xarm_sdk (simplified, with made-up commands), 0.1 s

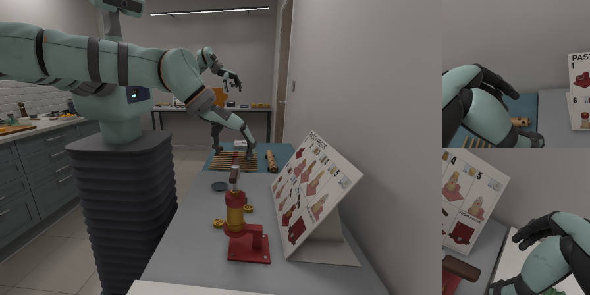R 475 -384 341, 4 23 -97, 98 -19 0, 57, tips 12 5 105, 18 75 105, 3 74 106. L 437 200 442, 24 -43 -87, -87 -50 0, 34, tips 13 -7 105, 13 -71 105, 5 -36 62. Base. Camera 509 -828 499, -12 94 -32, 99 13 -2
right.set_servo_cartesian([474.6, -383.7, 341.4, -179.7, -13.6, 79.1])
right.set_gripper_position(604)
right.move_thumb(12.2, 4.8, 104.5)
right.move_index(17.6, 75.2, 105.3)
right.move_middle(3.0, 74.2, 105.6)
left.set_servo_cartesian([436.9, 199.8, 441.9, 179.8, -29.7, -60.1])
left.set_gripper_position(359)
left.move_thumb(12.6, -7.0, 104.6)
left.move_index(12.8, -71.0, 105.4)
left.move_middle(5.2, -36.4, 62.4)
base.move(0.0, 0.0, 0.0)

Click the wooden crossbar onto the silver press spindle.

right.set_servo_cartesian([475.1, -430.9, 350.1, -179.5, -20.2, 75.6])
right.set_gripper_position(850)
right.move_thumb(13.2, -10.2, 103.5)
right.move_index(17.6, 89.2, 104.3)
right.move_middle(3.0, 89.2, 105.6)
left.set_servo_cartesian([437.2, 199.9, 441.6, 179.8, -29.7, -60.0])
left.move_thumb(12.7, -7.1, 104.6)
left.move_index(12.8, -71.2, 105.4)
left.move_middle(5.2, -36.2, 61.8)
base.move(0.0, -0.1, 0.0)
